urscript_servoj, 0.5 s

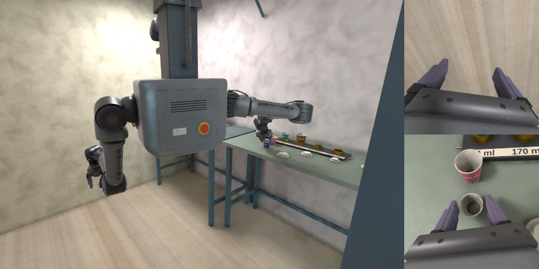R joints 102 122 -114 114 -49 -44 -49, 267 -728 852, 29 -61 -74, -90 -43 0, 57. L joints 13 3 5 88 36 -99 129, 501 332 676, 7 -6 -100, -19 -98 4, 94. Torso joints 327. Base. Camera -745 277 1299, 86 -43 -28, -45 -89 -1
servoj([1.7826, 2.1284, -1.9821, 1.9845, -0.8616, -0.7696, -0.8502]) # right
rq_move(101) # right
servoj([0.2247, 0.0498, 0.0893, 1.5373, 0.6196, -1.7305, 2.2453]) # left
rq_move(0) # left
set_torso([0.327])
set_base([0.000, 0.000, 0.0000])

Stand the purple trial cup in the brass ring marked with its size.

servoj([1.7968, 2.1181, -2.0168, 1.9552, -0.8212, -0.7662, -0.8775]) # right
rq_move(117) # right
servoj([0.2241, 0.0507, 0.0889, 1.5389, 0.6198, -1.7321, 2.2455]) # left
set_base([0.000, 0.000, -0.0001])
